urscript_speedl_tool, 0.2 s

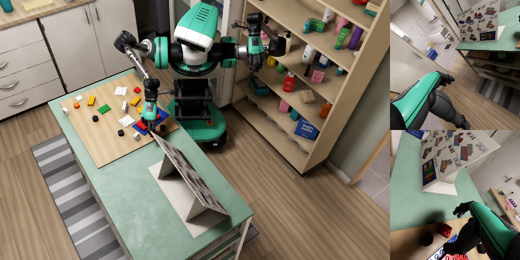R -190 1331 1103, 0 100 0, -10 0 -99, 73, tips 15 3 124, 24 90 125, 6 91 125, -10 41 66, -21 39 60. L 300 1132 1365, 0 100 -1, -6 1 100, 96, tips 15 12 123, 21 -106 124, 4 -106 125, -13 -107 122, -28 -104 102. Base. Camera 1412, 1 78 63, 100 -1 0

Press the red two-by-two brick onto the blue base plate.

speedl(in_tool([0.000, 0.000, 0.000, 0.00, 0.00, 0.00]), a=5) # right
rq_move(63) # right
set_thumb([0.000, 0.000, 0.000]) # right
set_index([0.000, 0.000, 0.000]) # right
set_middle([0.000, 0.000, 0.000]) # right
set_ring([0.000, 0.000, 0.000]) # right
set_little([0.000, 0.000, 0.000]) # right
speedl(in_tool([0.000, 0.000, 0.000, 0.00, 0.00, 0.00]), a=5) # left
rq_move(0) # left
set_thumb([0.000, 0.000, 0.000]) # left
set_index([0.000, 0.000, 0.000]) # left
set_middle([0.000, 0.000, 0.000]) # left
set_ring([0.000, 0.000, 0.000]) # left
set_little([0.000, 0.000, 0.000]) # left
set_base([0.000, 0.000, 0.00])
